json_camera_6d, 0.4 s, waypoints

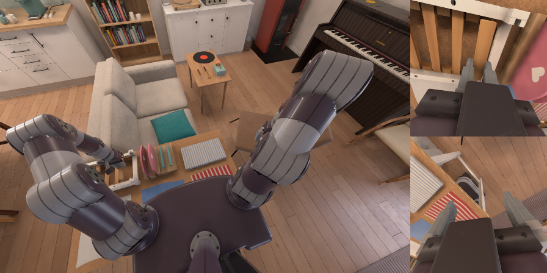R 310 20 700, -1 53 85, 98 17 -9, 94. L -469 161 782, 1 53 85, 95 -26 15, 21. Base. Camera 859, 0 -52 -85
{"right": {"position": [0.310, 0.020, 0.700], "rotation": [0.191, -0.834, 0.518, 0.982, 0.166, -0.095], "gripper": 0.094}, "left": {"position": [-0.469, 0.161, 0.782], "rotation": [-0.302, -0.805, 0.512, 0.953, -0.262, 0.150], "gripper": 0.021}, "base": [0.000, 0.000, 0.000]}

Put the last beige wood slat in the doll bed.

{"right": {"position": [0.310, 0.020, 0.700], "rotation": [0.191, -0.833, 0.519, 0.982, 0.166, -0.094], "gripper": 0.094}, "left": {"position": [-0.470, 0.172, 0.800], "rotation": [-0.301, -0.808, 0.506, 0.954, -0.257, 0.156], "gripper": 0.000}, "base": [0.000, 0.000, 0.000]}
